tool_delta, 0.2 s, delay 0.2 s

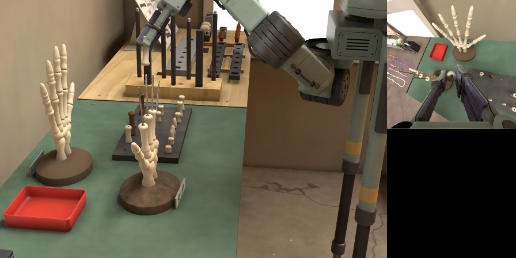R -110 358 1366, -52 76 -39, -20 33 92, 18. Base. Camera 1491, 0 40 92, 100 -1 0

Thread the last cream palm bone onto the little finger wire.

R487438516504501501492 B500500500
